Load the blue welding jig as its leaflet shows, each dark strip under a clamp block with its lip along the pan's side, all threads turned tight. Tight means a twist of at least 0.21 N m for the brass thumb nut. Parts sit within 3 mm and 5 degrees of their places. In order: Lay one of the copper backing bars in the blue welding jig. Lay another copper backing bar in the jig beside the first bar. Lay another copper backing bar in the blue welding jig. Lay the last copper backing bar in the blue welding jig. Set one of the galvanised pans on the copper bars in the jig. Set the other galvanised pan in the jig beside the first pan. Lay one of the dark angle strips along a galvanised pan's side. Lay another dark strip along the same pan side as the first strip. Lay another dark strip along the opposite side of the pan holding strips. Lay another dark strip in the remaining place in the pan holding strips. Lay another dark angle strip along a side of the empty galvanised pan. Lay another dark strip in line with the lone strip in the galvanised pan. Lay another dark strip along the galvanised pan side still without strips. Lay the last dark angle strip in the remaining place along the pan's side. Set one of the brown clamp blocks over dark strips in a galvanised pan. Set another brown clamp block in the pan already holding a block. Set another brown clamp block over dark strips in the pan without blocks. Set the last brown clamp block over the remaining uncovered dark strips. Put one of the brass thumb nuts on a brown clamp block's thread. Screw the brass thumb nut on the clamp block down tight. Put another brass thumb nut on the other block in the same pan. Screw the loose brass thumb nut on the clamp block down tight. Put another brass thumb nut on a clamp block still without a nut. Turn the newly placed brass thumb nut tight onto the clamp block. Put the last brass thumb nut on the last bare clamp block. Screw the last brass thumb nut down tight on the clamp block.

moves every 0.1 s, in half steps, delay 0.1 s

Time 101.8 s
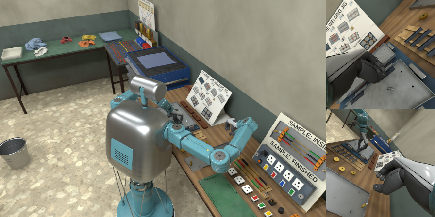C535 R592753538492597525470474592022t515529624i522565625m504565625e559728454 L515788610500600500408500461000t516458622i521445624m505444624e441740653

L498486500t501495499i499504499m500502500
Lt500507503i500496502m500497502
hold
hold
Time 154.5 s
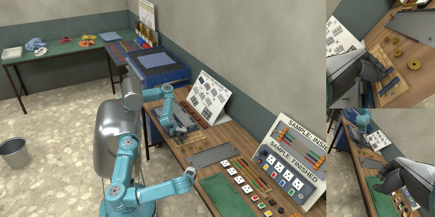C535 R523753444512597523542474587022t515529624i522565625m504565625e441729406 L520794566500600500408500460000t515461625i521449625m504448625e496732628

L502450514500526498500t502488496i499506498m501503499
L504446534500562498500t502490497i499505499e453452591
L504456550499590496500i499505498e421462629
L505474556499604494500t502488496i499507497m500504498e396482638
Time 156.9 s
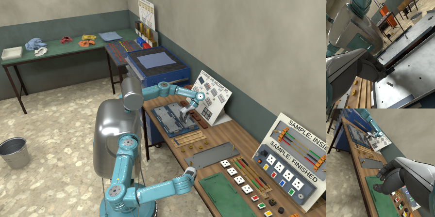C535 R523753444512597523542474587022t515529624i522565625m504565625e441729406 L526787614484598492590518539000t515460624i522449626m504448625e491733639

hold
L500500500t501491497i499506498
Li500505498m500503499
L498508500500496500500
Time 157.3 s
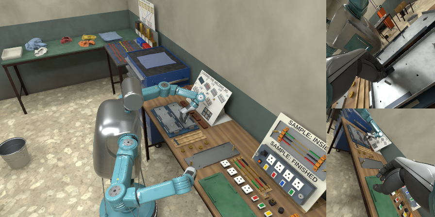C535 R523753444512597523542474587022t515529624i522565625m504565625e441729406 L526788614484599493591517539000t515461624i521449626m504448625e491733639

L498518500500494500500
L498518500500494500500
hold
Lt501490497i499507498
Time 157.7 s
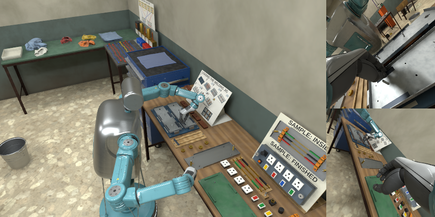C535 R523753444512597523542474587022t515529624i522565625m504565625e441729406 L526790614485599492589517542000t515461624i521449625m504448625e491734640

Lt502488496i499507497m500504498
Lt502487496i499508497
Lt501491497i499505498m500503499
L500504500t500498500i500501500m500501500
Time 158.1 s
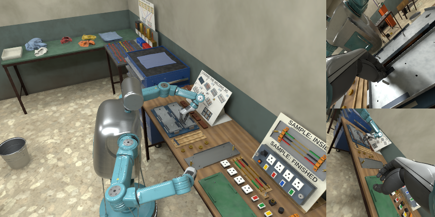C535 R523753444512597523542474587022t515529624i522565625m504565625e441729406 L526790614485599492589517542000t515460624i521449625m504448625e491734640

Lt500501500i500499500m500499500
Lt500502500i500499500m500498500
Lt500503500i500498500m500497500
Lt500503500i500497500m500496500
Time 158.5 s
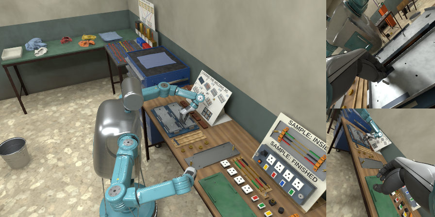C535 R523753444512597523542474587022t515529624i522565625m504565625e441729406 L526790614485599492589517542000t515461624i521447626m504448625e491735640

Lt500509500i500491499m500490500
Lt500512500i500488499m500487501
Lt500513500i500489499m500487501
Lt500515501i500488501m500488502
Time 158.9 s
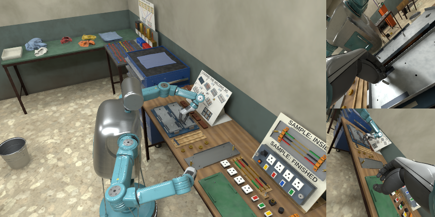C535 R523753444512597523542474587022t515529624i522565625m504565625e441729406 L526790614485599492589517542004t516462622i521443623m504442623e490734640

L500502500t499517503i500488503m500488504
L498498500502506498500t499520503m500487504
L498498502505508493500t498518503i501490503m500491504
L494494499506506489500t498515502i501491503m500494503
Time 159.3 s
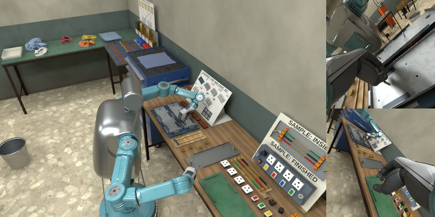C535 R522753444512597523542474587022t515529624i522565625m504565625e441729406 L525788614487599494590515540021t517469623i521434625m504432625e490733641

L491490497508502486500i500503500m500505500
L491496495507500485500t498510502i500507500m500508499
L491502495506500485500t498506501i500507499m500507498
L495510495502500489500t498502501
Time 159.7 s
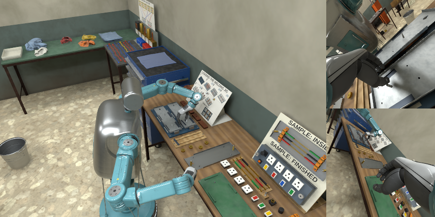C535 R523753444512597523542474587022t515529624i522565625m504565625e441729406 L524788614497600499592503539029t516480625i521435626m504435626e486730647

L497514496t498499500
L500514498t499496500
L500510500t500495499
L500506500t501493499
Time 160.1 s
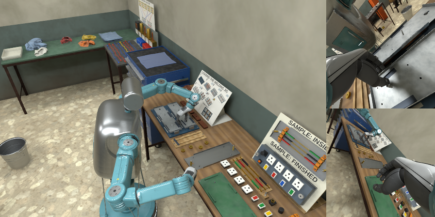C535 R523753444512597523542474587022t515529624i522565625m504565625e441729406 L523790613500600500592500539026t514478625i521437625m504437625e485731648

Lt501493499
Lt501493499
Lt501493499
hold
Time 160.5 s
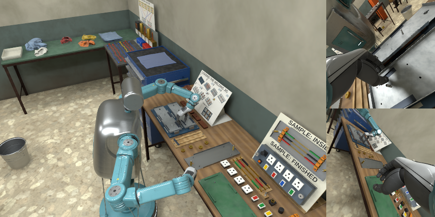C535 R523753444512597523542474587022t515529624i522565625m504565625e441729406 L523790613501600500592500539020t514472624i521437625m504437625e485731648

L498502500t501494500i500504500m500504500
L496502501t500496500e500494500
L494502499t500496500i500504500m500504500
L491502497t500498499i500501499m500500499
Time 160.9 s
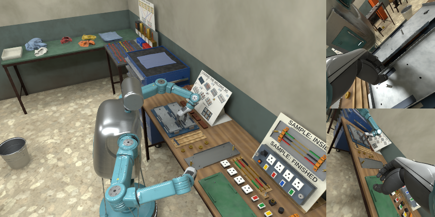C535 R523753444512597523542474587022t515529624i522565625m504565625e441729406 L523790613500600500592500539012t515467624i521440625m504440625e485730648

L493502497t501493498i499504498m500502499
L496502499i499504499
L498498498i500503500
L500492500
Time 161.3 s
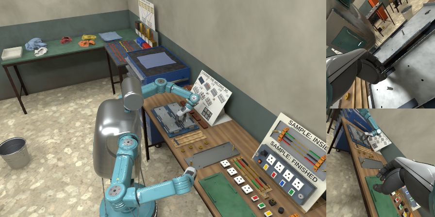C535 R523753444512597523542474587022t515529624i522565625m504565625e441729406 L522790613500600500592500539003t516462623i521445624m504443624e485730648

L502482500
L502470502t500498499i500501499m500501500
L500474502t500497499i500502499
L500488500t499506502i500496501m500498501
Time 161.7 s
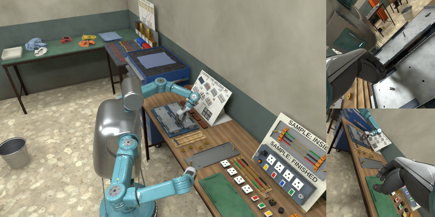C535 R523753444512597523542474587022t515529624i522565625m504565625e441729406 L522786613500600500592500539000t516459622i521446624m504443624e484728649

Lt500502501i500499501m500499501
Lt500496499i500503499m500501499
Lt501490497i499507498m500503499
L500496498500494500500t500505501i500495501m500498500
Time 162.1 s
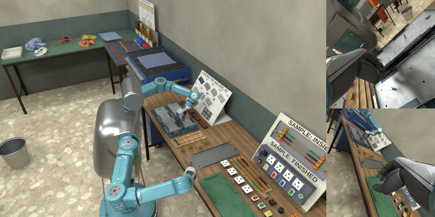C535 R523753444512597523542474587022t515529624i522565625m504565625e441729406 L522785613500600500592500539000t516459622i521447624m504443624e484728648

L498486490500480500500
L497480480500460500500m500497501
L492482465500432500500e469488534
L488488453500410500500e455488546
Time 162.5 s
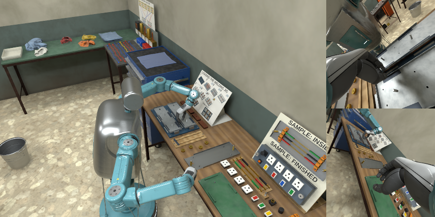C535 R523753444512597523542474587022t515529624i522565625m504565625e441729406 L522782610500600500582500557009t516465624i521441625m504441625e481727652

L487490445498398500500e446490552
L486492444498392500500e436486554
L488492443498390500500
L489492447498396500500e445472536
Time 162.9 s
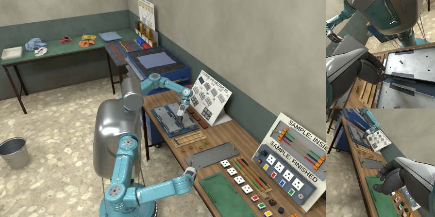C535 R523753444512597523542474587022t515529624i522565625m504565625e441729406 L519781598500600501521499598010t516466624i521440625m504441625e469724662

L488496453498410498500e461466521
L491498459498424498500e479460506
L492498463498430498500
L490498465498434500500
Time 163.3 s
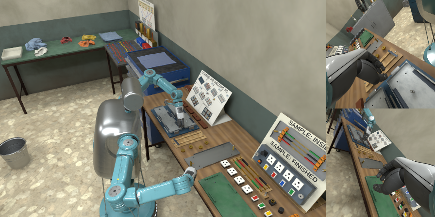C535 R523753444512597523542474587022t515529624i522565625m504565625e441729406 L517780589500600501460499591010t516466624i521440625m504441625e464715664

L490500465498438500500e512482490
L492502467498438500500e524500486
L492504467500434500500e538498473
L494504463500428500500
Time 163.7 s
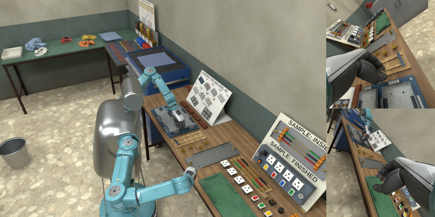C535 R523753444512597523542474587022t515529624i522565625m504565625e441730406 L515780582499600501423499564010t516466624i521440625m504441625e469713660

L495502458500422498500
L492506453500410498500
L489510447500400500500
L489520447500400500500e591500357
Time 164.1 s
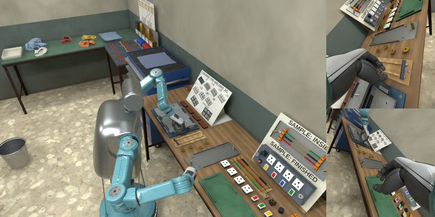C535 R523753445512597523542474587022t515529624i522565625m504565625e441730406 L514781573500600500400500510010t516466624i521440625m504441625e486712642

L490532451500408500500e572516362
L490540467500436498500
L495544485500470500500
L500530498500490500500
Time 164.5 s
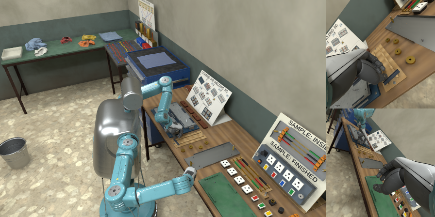C535 R523753444512597523542474587022t515529624i522565625m504565625e441728406 L512788564500600500410500456010t516466624i521440625m504441625e497717621

hold
hold
hold
hold
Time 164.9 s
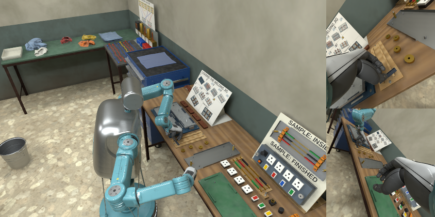C535 R523753444512597523542474587022t515529624i522565625m504565625e441728406 L512790564500600500411500454010t516466624i521440625m504441625e497718620

L502508500
L504516499
L502520500
L500516500
L500510500
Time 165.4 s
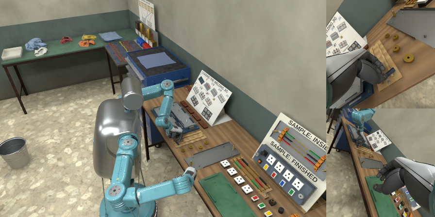C535 R523753444512597523542474587022t515529624i522565625m504565625e441728406 L512794564500600500411500454010t516466624i521440625m504441625e498720620

L500504500
Lt500501501
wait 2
Lt500496500i500504500m500504500
hold
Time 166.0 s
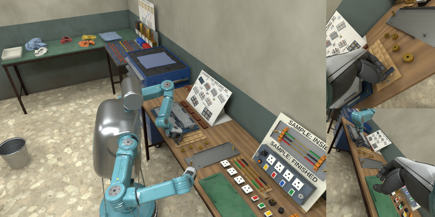C535 R523753444512597523542474587022t515529624i522565625m504565625e441728406 L512794564500600500411500454009t515465624i521441625m504441625e498720620

Lt500496500i500505500m500504500
Lt500496500i500505500m500504500
Lt500497500i500505500m500504500
Lt500501500i500501500m499500500
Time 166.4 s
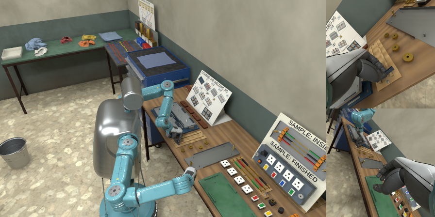C535 R523753444512597523542474587022t515529624i522565625m504565625e441728406 L512794564500600500411500454000t515461624i521446626m504446626e498720620

Lt501495498i500503498m500501499
Lt501490496i499506497m500502498
Lt502488496i499508497m501503498
hold
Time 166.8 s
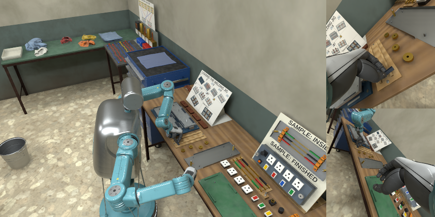C535 R523753444512597523542474587022t515529624i522565625m504565625e441728406 L512794564500600500411500454000t515460624i521447625m504446625e498720620

Lm500503499
hold
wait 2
L500490502
L500466502502504500500
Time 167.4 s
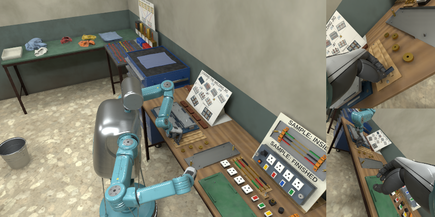C535 R523753444512597523542474587022t515529624i522565625m504565625e441728406 L512793564500600500411500454000t515460624i521448625m504446625e498720620

L500446522502524500500e478454546
L499440555502560498500e444446611
L499452579499586496500e405462666
L498470585499596496500e373494682
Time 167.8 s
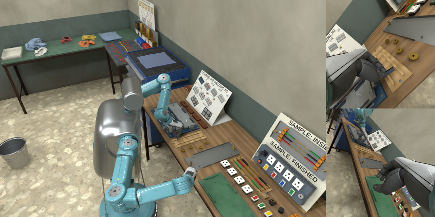C535 R523753444512597523542474587022t515529624i522565625m504565625e441729406 L512782574502600500401502489000t515460624i521448625m504446625e487711641

L498484582499592496500e359508658
L500492569499578496500e369508612
L500492557497564496500e392506571
L501494553497558496500
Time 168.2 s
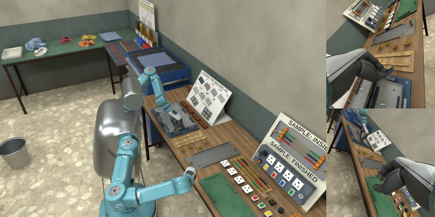C535 R523753444512597523542474587022t515529624i522565625m504565625e441729406 L512780589504600498411504546000t515460624i521448625m504446625e460712666

L501494551498556498500
L502496548498554498500
L503496544497550496500e459534523
L503498544499550496500e475546519
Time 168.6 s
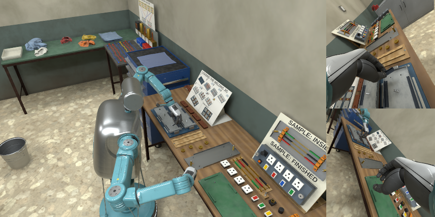C535 R523753444512597523542474587022t515529624i522565625m504565625e441729406 L512779599505600494435507575000t515460624i521448625m504446625e448717672

L500500547500552498500e482546511
L499500555498562500500e495544507
L501500563496572501500e514540500
L502502569496580499500
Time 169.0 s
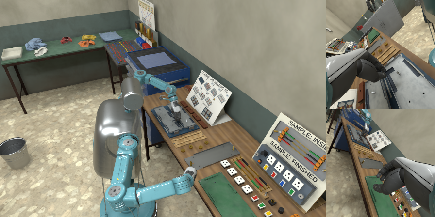C535 R523753444512597523542474587022t515529624i522565625m504565625e441729406 L512779610502600491473509596000t515460624i521448625m504446625e446726674

L501504579496592499500
L501508589496604501500
L502514595496610503500t502488496i500505498e592506458
L503518591497608505500e596498447
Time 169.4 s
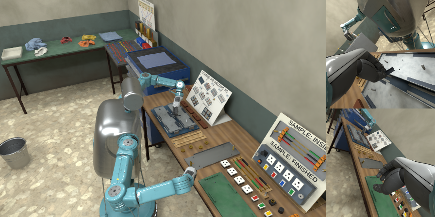C535 R523753444512597523542474587022t515529624i522565625m504565625e441729406 L512780628495599487542514590000t515460624i521448625m504446625e460729668

L503514577499590504500e579494450
L502512560501574504500e560496457
L501514555503564504500e550478459
L501522544503552504500e539476465
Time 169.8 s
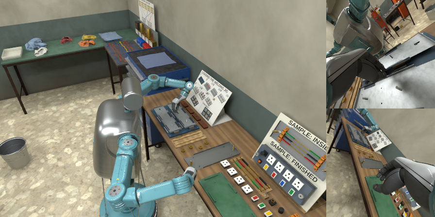C535 R523753445512597523542474587022t515529624i522565625m504565625e441729406 L512783642486598489583518553000t515460624i521448625m504446625e474727659

L501528530504536501500e525494478
L501524516504518501500e514504487
hold
L500502502502502500500
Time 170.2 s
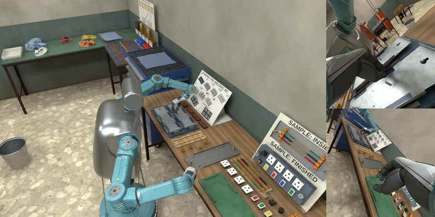C535 R523753445512597523542474587022t515529624i522565625m504565625e441729406 L512788647484598492590518539000t515460624i521448625m504446625e477727656

L500500500
hold
L500502500502498500500
L500506500502490500500
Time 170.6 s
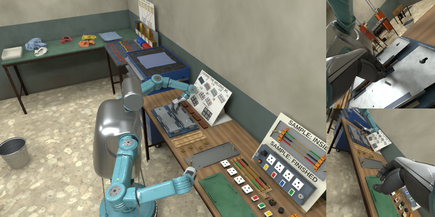C535 R523753444512597523542474587022t515529624i522565625m504565625e441729406 L512788647484598493590518539000t515460624i521448625m504446625e477727656

L500510502500488500500
L500512502500490500500
L500512500
hold
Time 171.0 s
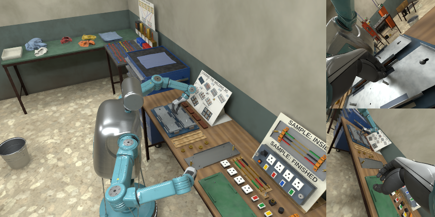C535 R523753444512597523542474587022t515529624i522565625m504565625e441729406 L512790647484598492587517545000t515460624i521448625m504446625e477728657

hold
Lt501492497i500503498m500502499
Lt500499500i500501500m500501500
Lt500501500i500499500m500499500
Lt500502500i500499500m500498500
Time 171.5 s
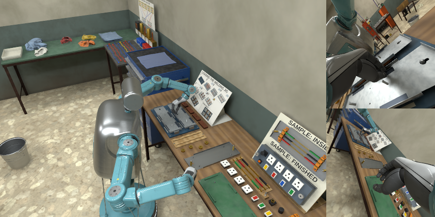C535 R523753444512597523542474587022t515529624i522565625m504565625e441729406 L512790647484598493587517545000t515461624i522447625m504446625e477728657

Lt500503500i500498500m500497500
Lt500503500i500497500m500496500
Lt500509500i500491500m500491501
Lt500511501i500491500m500489502
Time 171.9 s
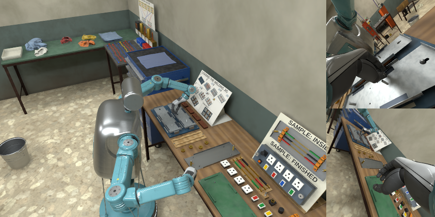C535 R523753444512597523542474587022t515529624i522565625m504565625e441729406 L512790647484599493587517545001t515461623i521445625m504445624e477728657

L500502502t500512501i500491500m500489502
Lt499514502i500490502m500489503
L500502502500504500500t499515502i500490502m500489503
L498496500501512496500t498517503i500490503m500489504
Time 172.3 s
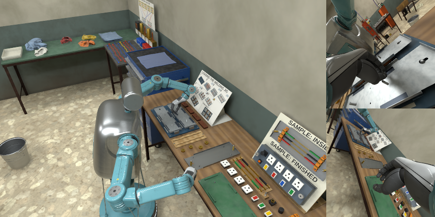C535 R523753444512597523542474587022t515529624i522565625m504565625e441729406 L512789647485599493588517545006t517462622i521441623m504440623e476728657

L495494497503518491500t497516502m500490503
L491492495506512489500t496512502i500492502m500493503
L488492492507504485500t494510501
L488496492507502483500t494506501i500501500m500505500
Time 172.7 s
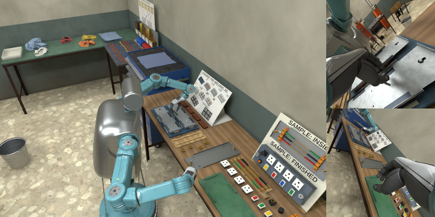C535 R523753445512597523542474587022t515529624i522565625m504565625e441729406 L511788647491600497592509539030t517476625i521432626m504430627e472725661

L491502493506502485500t495502500i500505499m500507498
L495510497t499496500i500506499m500507498
L497514496t502491500e498498500
L500514498t503491499
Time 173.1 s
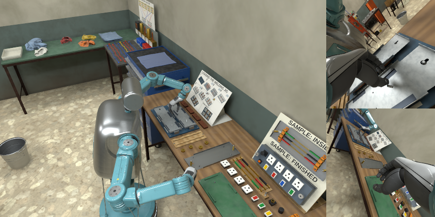C535 R523753444512597523542474587022t515529624i522565625m504565625e441729406 L510789646500600501592500538025t512477625i521436625m504436625e468724663

L500508500
L500506500
L500502500
hold
Lt500499500
